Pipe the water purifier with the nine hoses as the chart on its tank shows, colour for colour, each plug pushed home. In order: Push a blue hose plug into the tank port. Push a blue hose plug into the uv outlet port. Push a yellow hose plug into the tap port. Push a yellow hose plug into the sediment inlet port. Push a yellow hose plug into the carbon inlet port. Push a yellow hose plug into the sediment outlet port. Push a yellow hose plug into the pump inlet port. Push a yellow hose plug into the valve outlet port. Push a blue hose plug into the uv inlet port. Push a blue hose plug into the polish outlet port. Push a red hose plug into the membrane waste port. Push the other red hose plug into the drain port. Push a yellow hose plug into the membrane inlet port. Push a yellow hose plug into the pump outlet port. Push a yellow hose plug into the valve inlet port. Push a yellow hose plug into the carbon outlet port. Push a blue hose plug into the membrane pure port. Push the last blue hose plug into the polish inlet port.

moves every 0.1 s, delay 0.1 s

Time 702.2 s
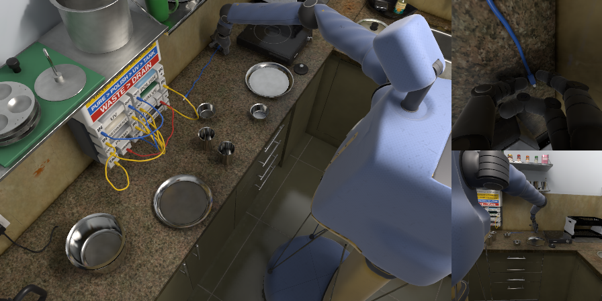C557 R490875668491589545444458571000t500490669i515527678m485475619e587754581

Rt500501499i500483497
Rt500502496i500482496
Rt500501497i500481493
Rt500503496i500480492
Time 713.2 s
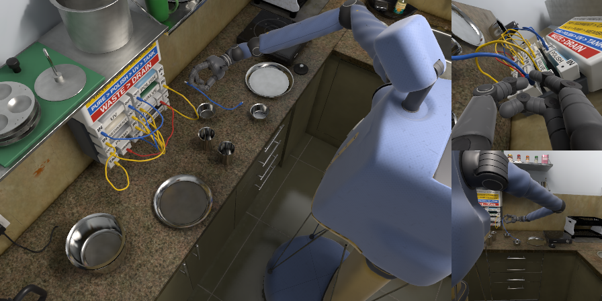C557 R458822543424508436458418540000t500492670i515513675m485475619e627765588

R475519478500502500500
R477514484
R480507488e479509493
R486503492500501500500e485505495
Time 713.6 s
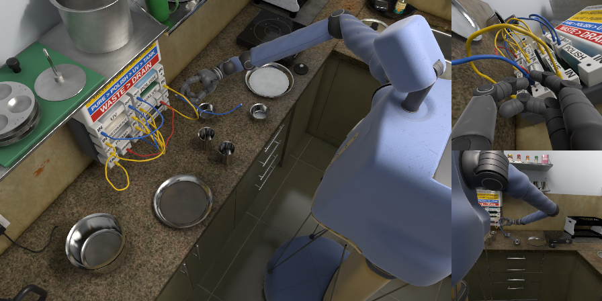C557 R448830536422508438459418541000t500492670i515513675m485475619e617772584

R491501495
hold
R499499498
hold
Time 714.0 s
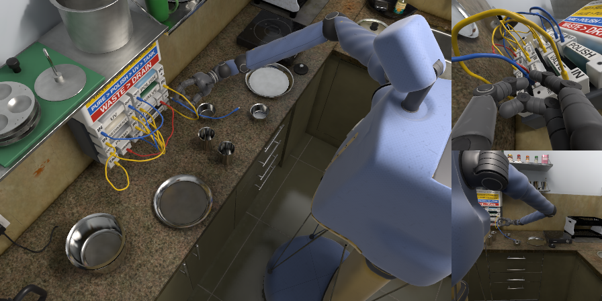C557 R444831534422507438460419541000t500492670i515513675m485475619e615772584

hold
hold
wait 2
R501499499
hold
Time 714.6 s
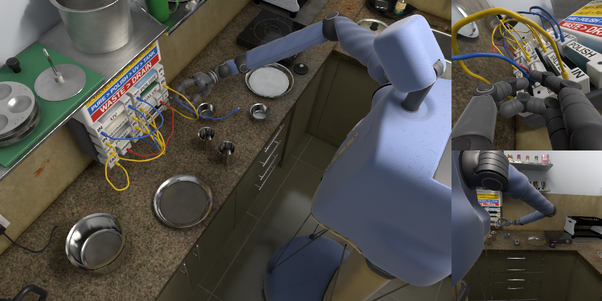C557 R444831534422507438459419541000t500492670i515513675m485475619e614772584

hold
hold
R498499501501499500500
R495499504501497500500
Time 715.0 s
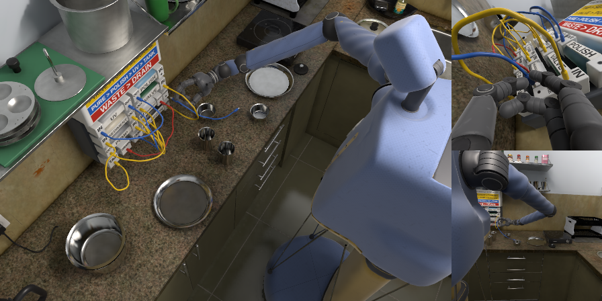C557 R444831535422508438459418541000t500492670i515513675m485475619e614772583

R491499507500496500500
R490499507500496500500
R492499504
R495499500
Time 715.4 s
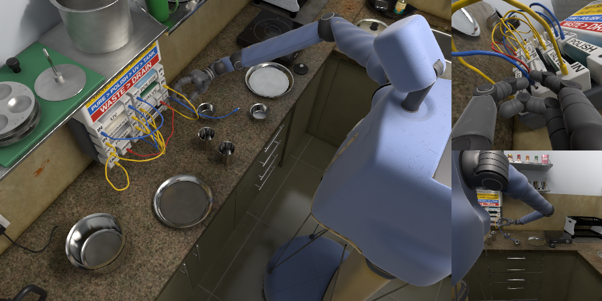C557 R440831538425508434457418539000t500492670i515513675m485475619e609772582

R497499498
R497499498
R498499499
R498499500
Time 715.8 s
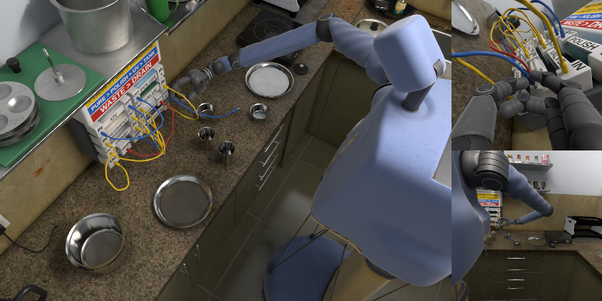C557 R439832538425508434457418539000t500492670i515513675m485475619e607772582

hold
hold
hold
R499498499
R498498500500501500500
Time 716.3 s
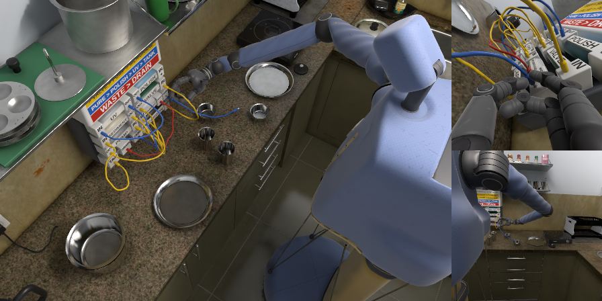C557 R439832538425508434457418539000t500492670i515513675m485475619e607773582

R497498501501503501500
R496498502501505501500
R495498502
R494498503
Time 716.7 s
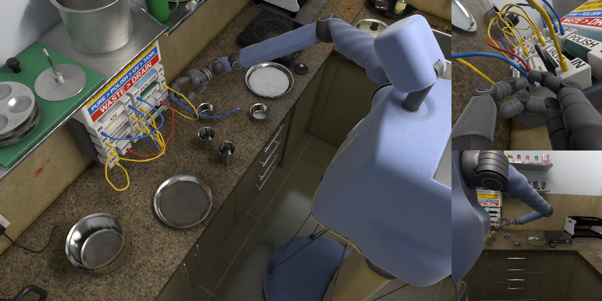C557 R438832539423508437460418540000t500491670i515511675m485475619e608774582

R494498503
hold
hold
Rt500488500i500508500
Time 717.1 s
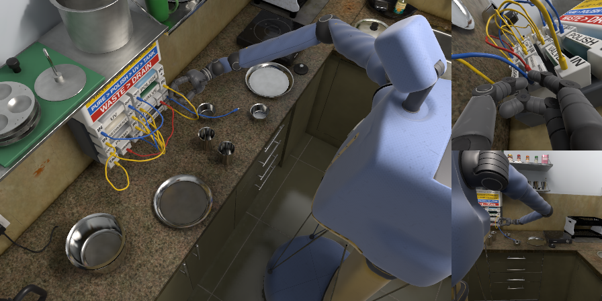C557 R437832539423507437460418540000t500490670i515511675m485475619e607774581

Rt500484500i500513500
Rt500486499i500514501
Rt500494499i500516502
Rt500502500i500522505
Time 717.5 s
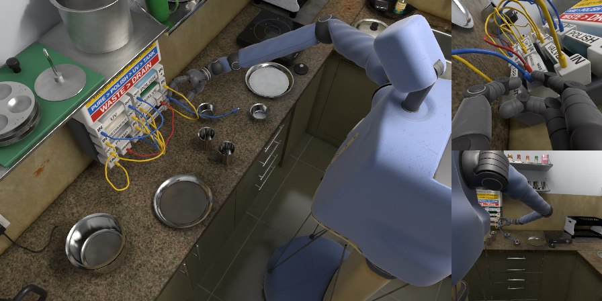C557 R437832540422507438460418540000t500476669i515518674m485475619e607774581

Rt500505501i500523505
R498496499500500500500
Rt500502501i500513504
Rt500501501i500506504
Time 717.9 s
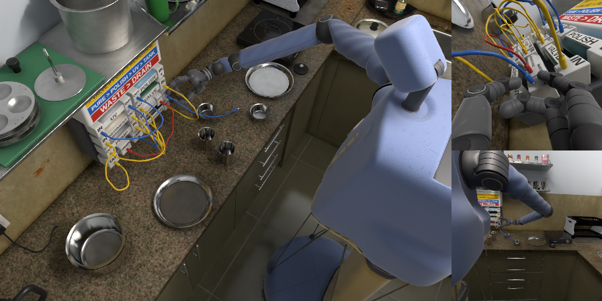C557 R437832539422507438461417540001t500480670i515531678m485475619e607774581

Ri500498503
Ri500491500
Ri500486497
R498500499500501499500i500485494
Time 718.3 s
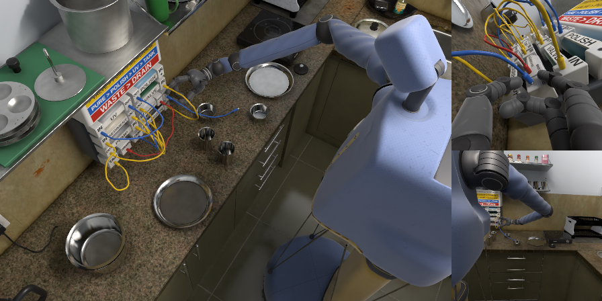C557 R437831540422507438461417540000t500481671i515526680m485475619e607774581

R501499497501504500500i500491495
R504499494502509502500i500499496e513503502
R508498491503514504500i500506501
R510498490504518507500t500501499i500509503
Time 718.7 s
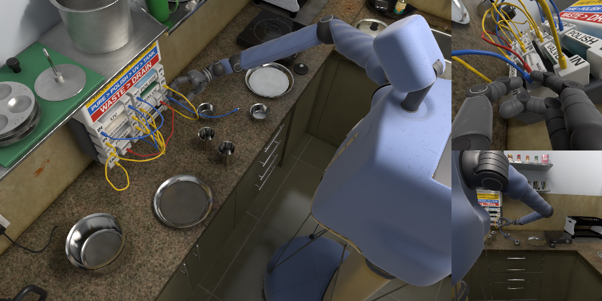C557 R437832539417506445466415541000t500481671i515516674m485475619e612775582

R510498489503520509500
R509499490502519510500t500501499i500504502
R507500492501515509500t500501499
R504499494500510507500i500501501
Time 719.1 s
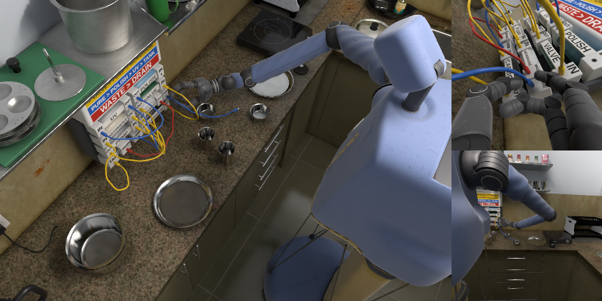C557 R441831536405498469488411544000t500482670i515524677m485475619e621785579

R502500497500505504500
hold
hold
hold
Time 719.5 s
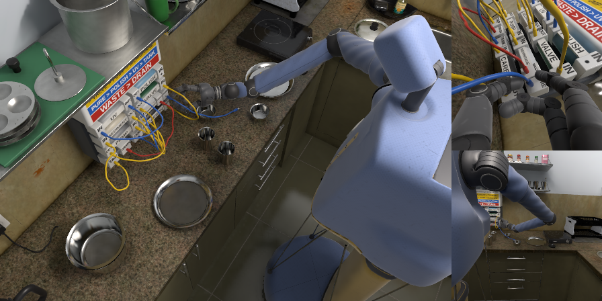C557 R441831536403493475495410544000t500483669i515525678m485475619e621788577

Rt500515499i500482496
Ri500479493
Ri500480493
Ri500485494
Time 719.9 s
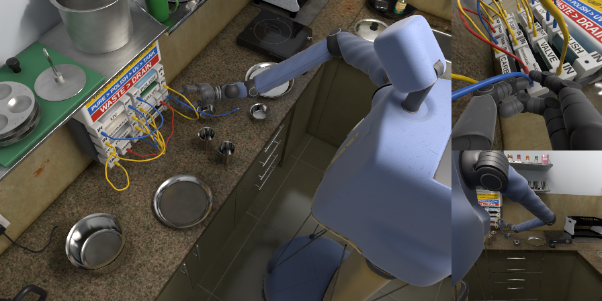C557 R441831535403493475495410544000t500493669i515512675m485475619e621789577

Ri500486494
hold
R500498498
hold
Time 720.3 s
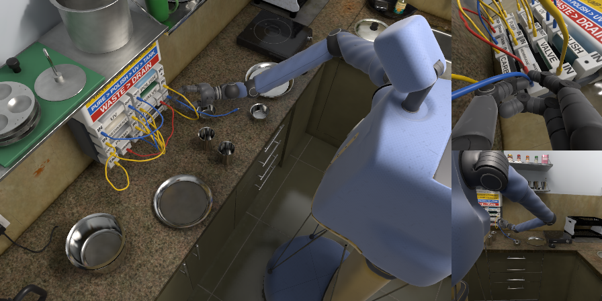C557 R441831535404493475495410544000t500493670i515510675m485475619e621789577

hold
hold
R494499503
R489499506e489499498
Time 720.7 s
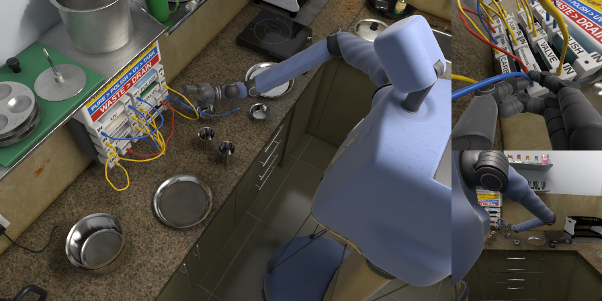C557 R441831536404493475495410544000t500493670i515509674m485475619e621789577

R486499508e487499498
R484498508t500508495e487500498
R483498508t500512493i500486494
R483498510t500515491i500483492
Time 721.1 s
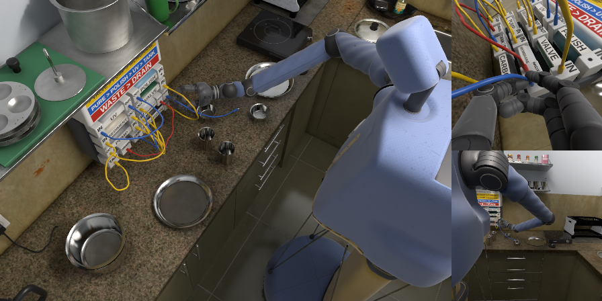C557 R438831537404493474495410544000t500492668i515505671m485475619e617789576

Rt500518490i500483493
R489499508t500523487
R496499505t500526485i500484495
R502499501i500485495
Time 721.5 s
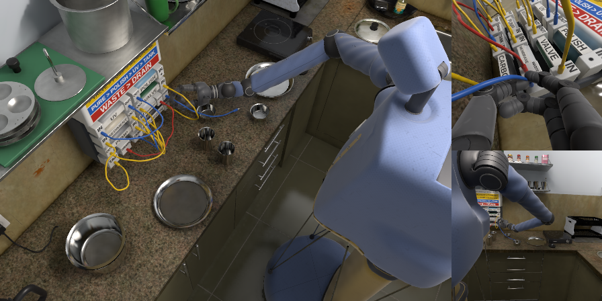C557 R438832537404493474495410544000t500494668i515506671m485475619e617789576

R505497500t500505499i500490497
R506495500t500505497i500483492
R505495499t500505495i500481490
R503496499i500487493
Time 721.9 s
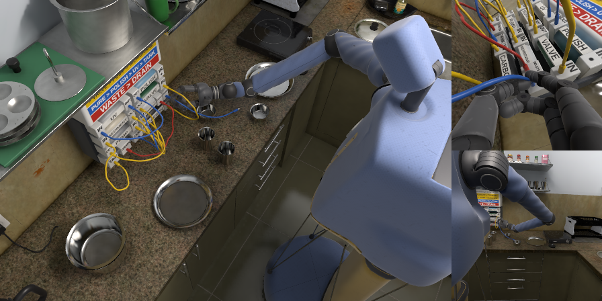C557 R439832536404493475495410544000t500496668i515504673m485475619e619789577

Rt500507494i500492495
Rt500509493i500493496
Rt500508494i500498500
Rt500496497i500518505
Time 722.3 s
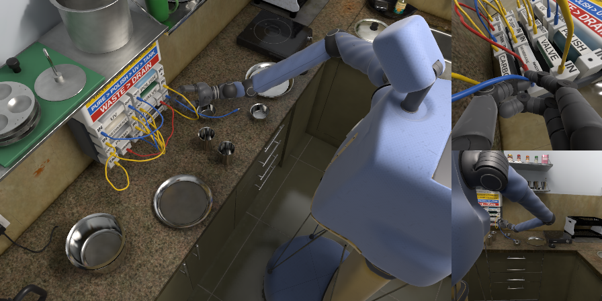C557 R439832536403493475495410544000t500495667i515504673m485475619e620789577

Rt500490499
Rt500493501i500518505
Rt500498503i500515503
Rt500502502i500509501
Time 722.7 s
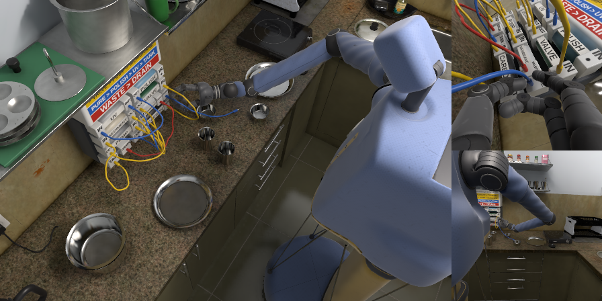C557 R440831537403493475495410544000t500488668i515523678m485475619e620788577

Rt500502502
hold
hold
hold
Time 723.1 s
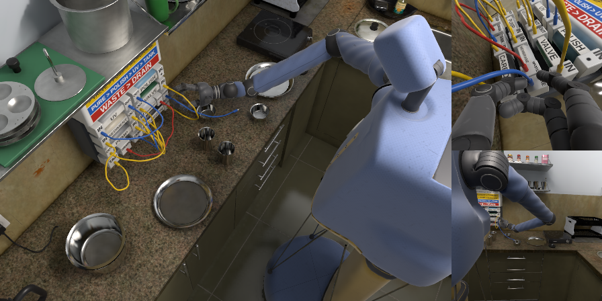C557 R440832537404493475495410544000t500490670i515528678m485475619e620789577

hold
R505499501
R511500503
R521499505e516494505
R530498506e524491507
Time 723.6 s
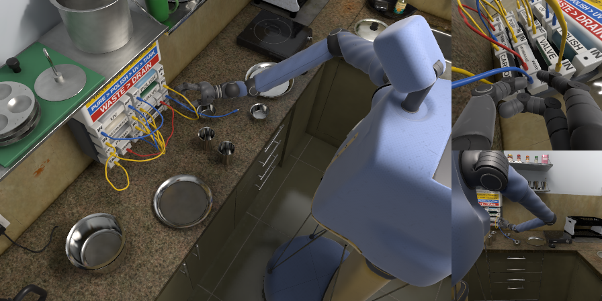C557 R444832538403493475495410544000t500490670i515528678m485475619e624787578

R541502507e533492507
R549508507500500500500e539494506
R554509508500500499500e543491506
R554504510499500498500e544485507
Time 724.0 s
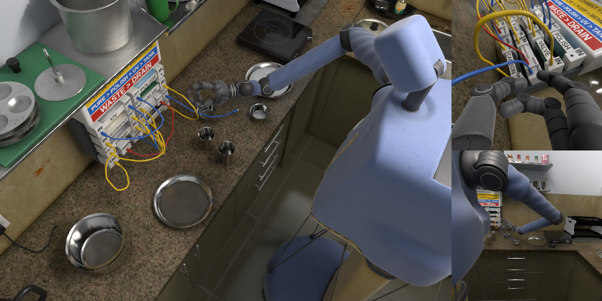C557 R463834542403494475494411544000t500490670i515528678m485475619e640783581

R553497514497500494500
R551491518496500489500
R550486520496501486500
R550484521496502485500
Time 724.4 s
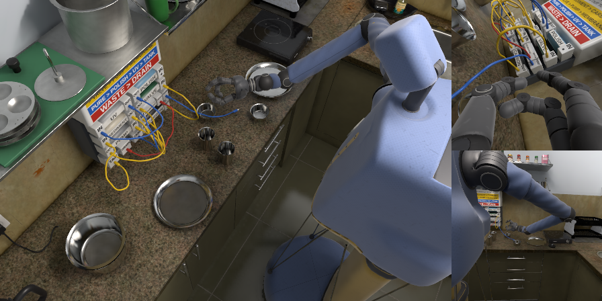C557 R485833549403506477483414549000t500490670i515528678m485475619e661769585

R550483521495502485500
R550483521495503485500e549451501
R550483521495504485500
R549483522495504484500
